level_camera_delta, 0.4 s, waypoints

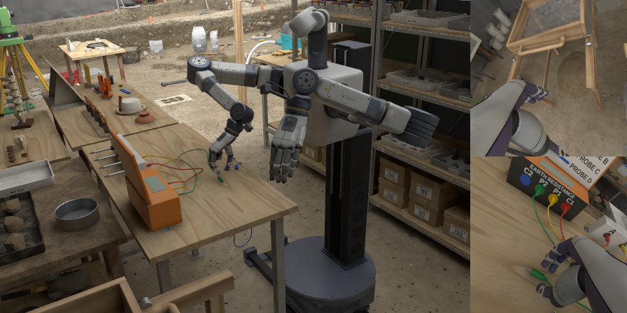R -99 750 1528, 2 100 -6, -93 0 -37, 25, tips 15 27 125, 24 67 125, 6 67 125, -10 40 66, -21 40 59. L 93 526 1073, 1 99 16, 48 -15 86, 96, tips 15 12 123, 21 -106 124, 4 -106 125, -13 -107 122, -28 -104 102. Base. Camera 1600, -3 42 91, 100 7 0

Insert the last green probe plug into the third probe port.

R487527495499499499501t500499500i500500500m500501499r500500500l500500500 L500500500
